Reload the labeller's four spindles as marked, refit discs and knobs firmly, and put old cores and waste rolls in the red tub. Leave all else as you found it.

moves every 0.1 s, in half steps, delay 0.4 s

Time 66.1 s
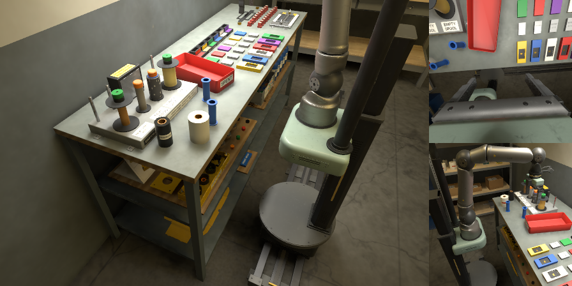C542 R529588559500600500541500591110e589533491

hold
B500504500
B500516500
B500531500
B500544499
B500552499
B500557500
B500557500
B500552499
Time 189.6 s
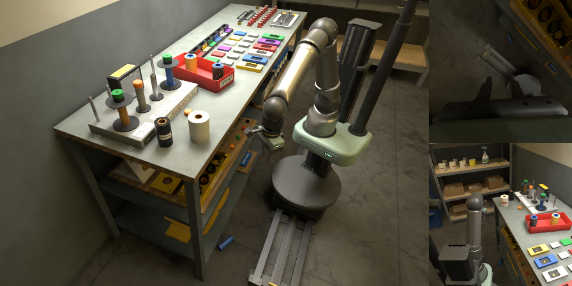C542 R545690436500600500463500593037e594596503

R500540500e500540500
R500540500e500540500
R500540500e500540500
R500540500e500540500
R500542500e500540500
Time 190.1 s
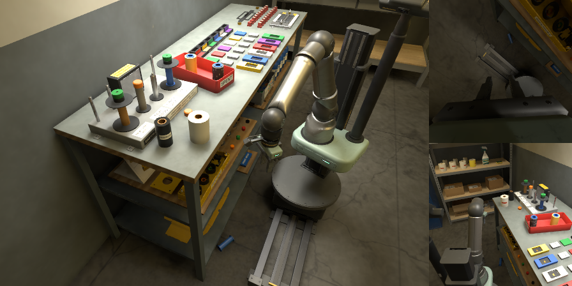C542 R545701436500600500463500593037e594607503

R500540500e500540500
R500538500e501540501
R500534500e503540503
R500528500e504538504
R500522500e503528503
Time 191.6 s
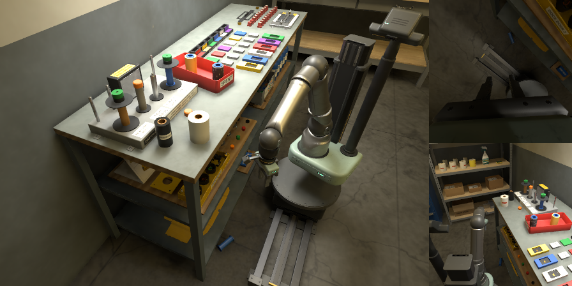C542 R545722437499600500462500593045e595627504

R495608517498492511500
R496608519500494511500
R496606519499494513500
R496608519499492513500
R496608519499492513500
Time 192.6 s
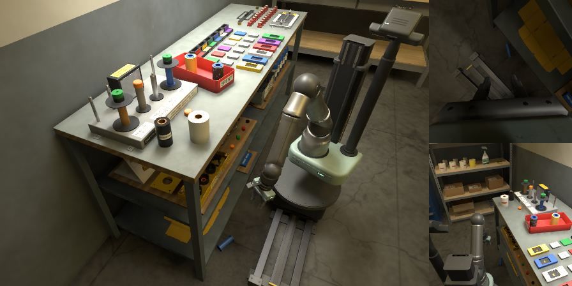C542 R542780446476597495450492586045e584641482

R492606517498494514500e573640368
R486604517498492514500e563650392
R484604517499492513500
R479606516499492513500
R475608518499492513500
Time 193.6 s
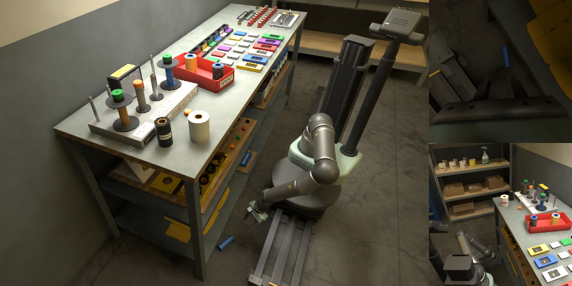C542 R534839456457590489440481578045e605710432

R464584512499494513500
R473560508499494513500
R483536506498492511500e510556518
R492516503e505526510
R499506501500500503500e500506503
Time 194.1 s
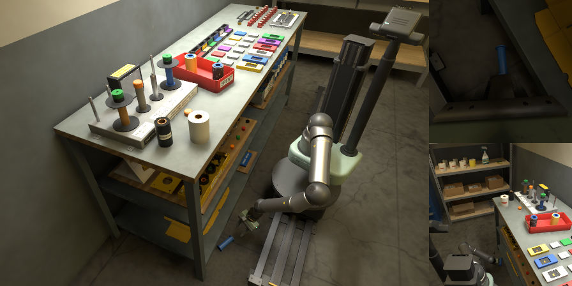C542 R525862460449585485438475574045e606745437

hold
hold
hold
R491512497497500500497
R483526495e472514512
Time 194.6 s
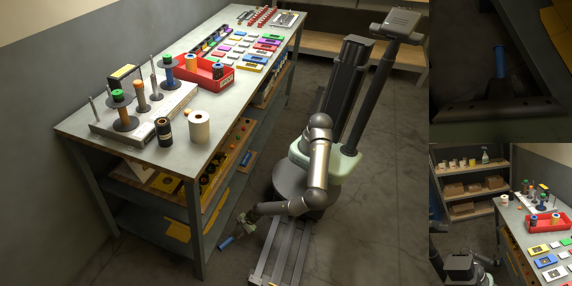C542 R523867460445582483437472572045e607752439

R474540495497500500500e448514520
R470550491497500500500e436514527
R469550490e440516531
R471542490e450518530
R479530494
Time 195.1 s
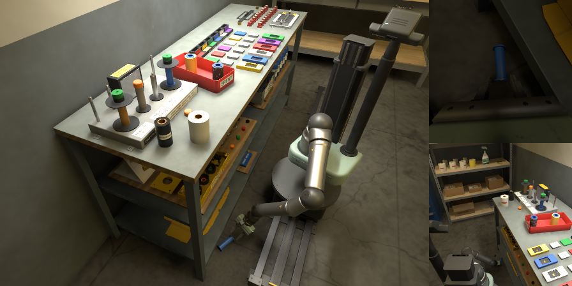C542 R518874459445581481437474573042e601754442

R487518496
R494508497
R499502499
hold
R500500500500500500483
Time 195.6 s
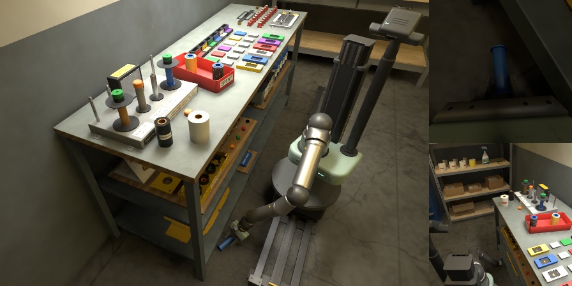C542 R512882457445581481437474573042e590759448

R500500500
hold
hold
hold
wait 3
R500500500500500500495
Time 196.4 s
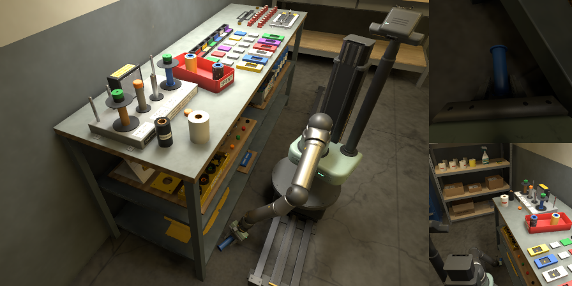C542 R512883457445581481437474573042e590759449

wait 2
R511492494
R525480488
R539464485
R548448484504498498500
R545428490514494494500
R537412499522490488500
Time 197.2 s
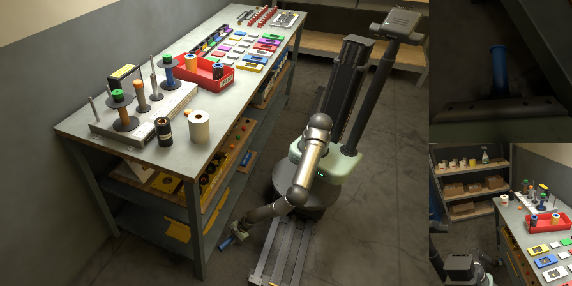C542 R514881456445581481437474573030e592757446

R531404508526490486500
R529400510528490485500e492376479
R526398511528490485500e487372490
R521398509526488486500
R517396508526488486500
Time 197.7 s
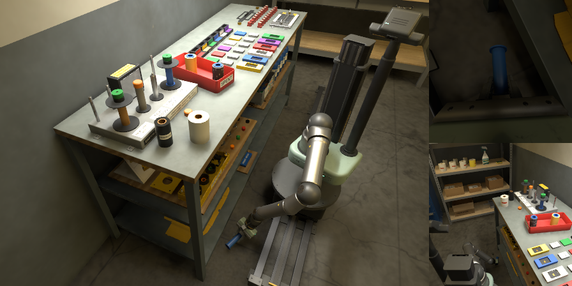C542 R525863454450586488431470566030e597733436

R513394510529490486500
R510394510529490486500
R509396508528488485500
R506394508526488486500
R504392507526490486500
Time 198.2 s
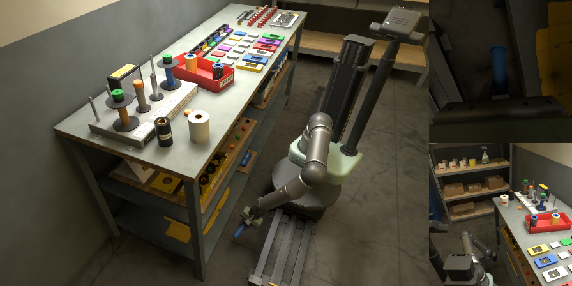C542 R532834456462592505421465550030e592696438

R504392507528490488500
R503390508529488486500
R504390507528488485500
R504392507526490486500
R504392507528490488500
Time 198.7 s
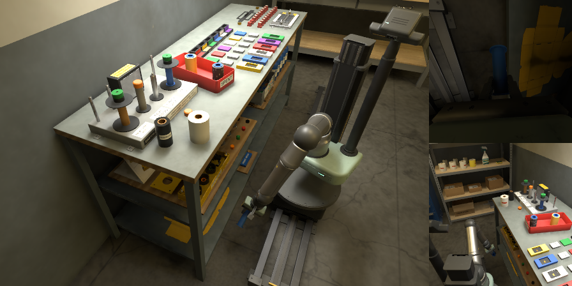C542 R535805458472593526412465532030e582665457

R504392507528490488500
R504392507526490486500
R504392507528490485500
R504390507529488486500
R504390507528488488500
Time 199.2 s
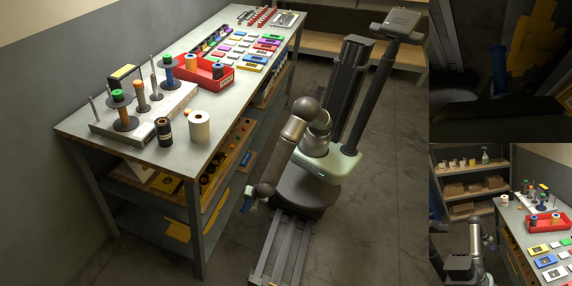C542 R537775460479586546405471513030e584648471

R504390507528490488500
R503392506528490488500
R503400506528490488500
R503410506528490488500
R502434504529488486500
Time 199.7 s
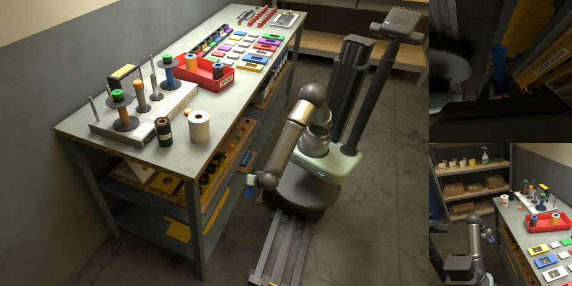C542 R539742462484573566402483495030e590640477

R500458503526490486500
R499480501517494494500
hold
hold
hold
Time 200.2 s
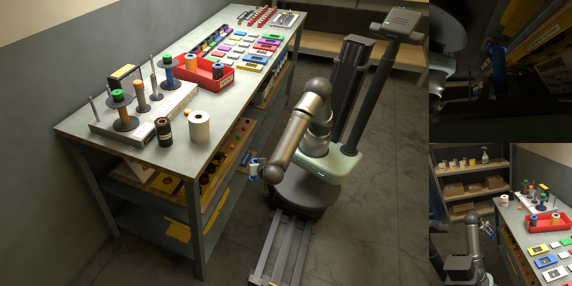C542 R540722464484558580402497483030e593639477

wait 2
R500496500
R500490500
R500484500e497486503
R500478500e496476499
R500472500e497470497
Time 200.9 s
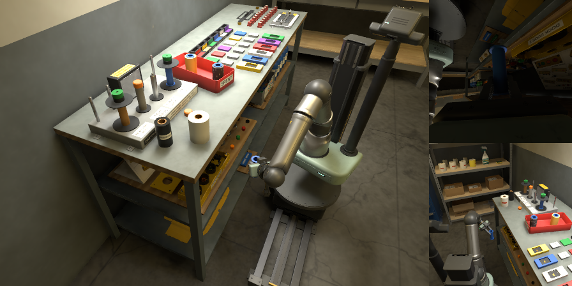C542 R539720464484554582402500481030e593639477

R500468500e499466499
R500460500e500462500
R500454500e501460501
R500452500e503458503
R500456500e500460500
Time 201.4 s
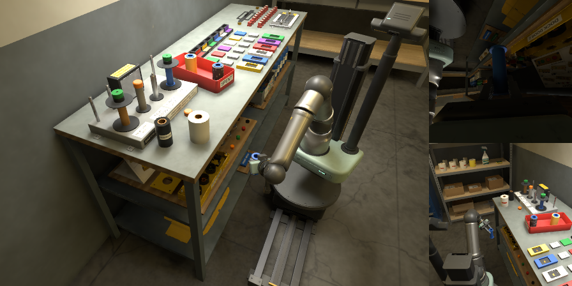C542 R539714464484554582402500481030e593632477

R500458500e500460500
R500460500e499462499
R500460500e499462499
R500462500e499462499
R500460500e500460500
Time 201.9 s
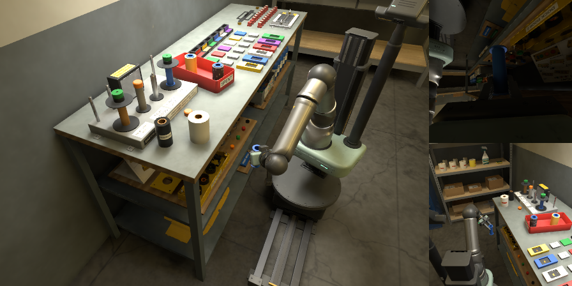C542 R539702464484554582402500481030e593621478

R500462500e499460499
R500460500e499460499
R500458500e500460500
R500458500e500460500
R500462500e500460497
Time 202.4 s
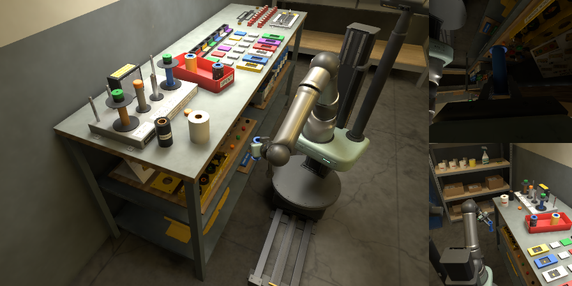C542 R539691464484554582402500481030e593610478

R500460500e499460499
R500458500e500460500
R500460500e500460500
R500462500e499460499
R500458500e500460500
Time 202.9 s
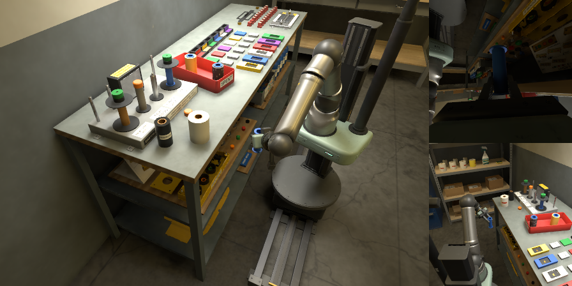C542 R539678464484554582402500481030e593598478

R500462500e500462500
R500464500e499462499
R500460500e500460500
R500458500e500460500
R500460500e500460500
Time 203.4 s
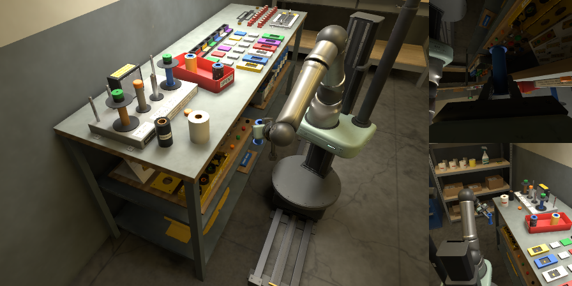C542 R539668464484554582402500481030e593587478

R500458500e500460500
R500460500e500460500
R500462500e500462497
R500462500e500462497
R500460500e500460500
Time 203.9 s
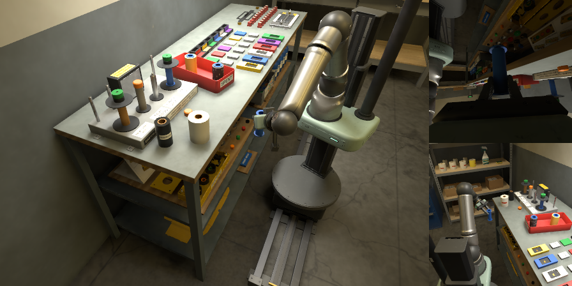C542 R539657464484554582402500481030e593576478

R500458500e500460500
R500460500e500460500
R500462500e499460499
R500460500e499460499
R500458500e500460500
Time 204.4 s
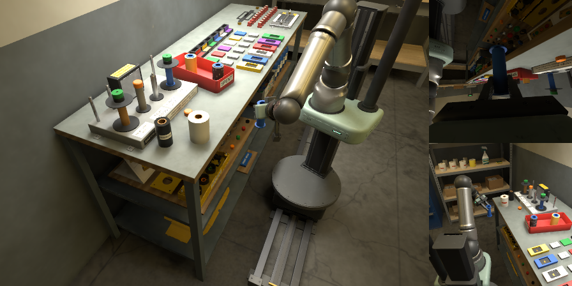C542 R539645464484554582402500481030e593565478

R500460500e500460500
R500460500e500460500
R500460500e500460500
R500460500e500460500
R500462500e499460499
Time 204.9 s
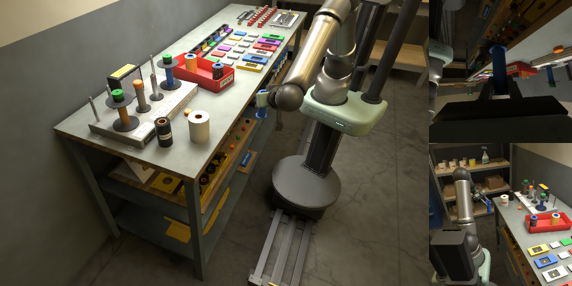C542 R539635464484554582402500481030e593554478

R500468500e497462497
R500476500e497468494
R500482500e500478497
R500486500e500486500
hold
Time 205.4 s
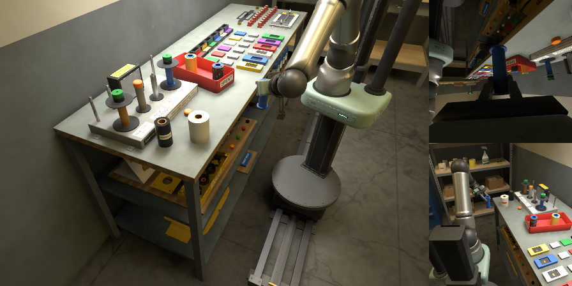C542 R539624464484554582402500481030e593543477

R500496500
hold
hold
hold
B501500499
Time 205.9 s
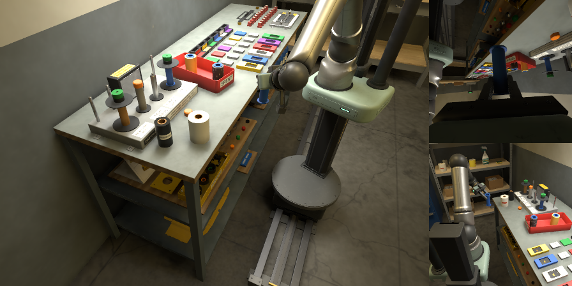C542 R539621464484554582402500481030e593539477

B503501494
B506503487
B511504479
B516505470
B520508462
B523511455
